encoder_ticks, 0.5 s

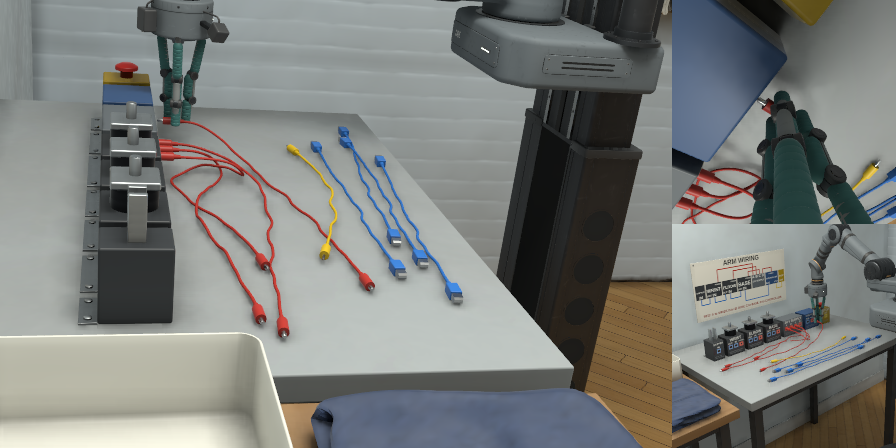R joints -4 11 53 90 -11 43 -8, 636 -35 54, 1 0 -100, -17 -99 0, 18. Torso joints 791. Base. Camera 756 1503 495, -24 -90 -37, -97 22 10
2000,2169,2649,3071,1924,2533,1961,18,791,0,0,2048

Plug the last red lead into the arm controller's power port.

2005,2159,2672,3017,1907,2572,1960,14,791,0,0,2048
